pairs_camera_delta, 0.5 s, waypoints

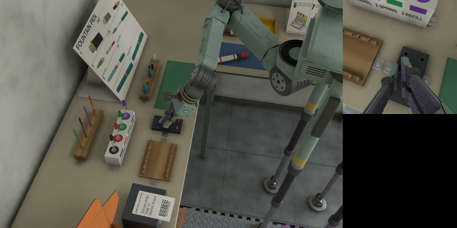R -17 32 1312, -49 60 63, -16 -77 62, 4. Camera 1865, 0 -63 -78

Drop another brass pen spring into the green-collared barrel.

position x=-30 y=-41 z=-59 grip=-4
